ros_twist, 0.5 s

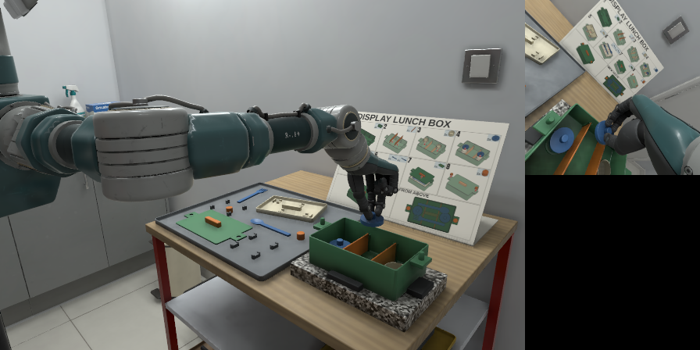R 467 -585 139, 9 -16 -98, 99 -7 10, 8, tips 14 33 124, 23 58 125, 6 54 126, -10 42 58, -22 41 52. Base. Camera -191 -855 434, 73 61 -30, 63 -78 -4

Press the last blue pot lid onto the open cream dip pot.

twist: {linear: {x: -0.091, y: -0.117, z: -0.046}, angular: {x: 0.00, y: -0.07, z: -0.09}}
gripper: {position: 0.000}
thumb: {thumb_x: 0.000, thumb_y: 0.000, thumb_z: 0.000}
index: {index_x: 0.000, index_y: 0.000, index_z: 0.000}
middle: {middle_x: 0.000, middle_y: 0.000, middle_z: 0.000}
ring: {ring_x: 0.000, ring_y: 0.000, ring_z: 0.000}
little: {little_x: 0.000, little_y: 0.000, little_z: 0.000}
cmd_vel: {linear: {x: 0.000, y: 0.000}, angular: {z: 0.000}}
